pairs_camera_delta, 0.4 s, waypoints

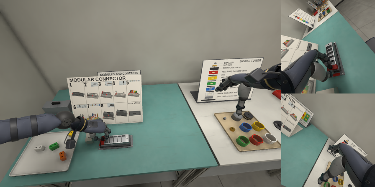R 326 21 443, 0 73 68, -10 -68 73, 96, tips 15 -12 123, 21 106 124, 4 106 125, -13 107 122, -28 104 102. L -203 235 623, -1 73 68, -94 22 -25, 19, tips 15 -30 124, 24 -64 126, 6 -64 125, -10 -40 66, -22 -39 59. Base. Head -6 43. Camera 654, 0 -73 -68

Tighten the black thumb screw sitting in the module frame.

R: position x=+0 y=+0 z=+0 | L: position x=+1 y=+1 z=-1 rotation rx=-0.1 ry=-18.2 rz=-17.5 grip=+1 thumb thumb_x=+0 thumb_y=+0 thumb_z=+0 index index_x=+0 index_y=+0 index_z=+0 middle middle_x=+0 middle_y=+0 middle_z=+0 ring ring_x=+0 ring_y=+0 ring_z=-1 little little_x=+1 little_y=+1 little_z=+1 | base forward=+0 left=+0 turn_left=+0.0
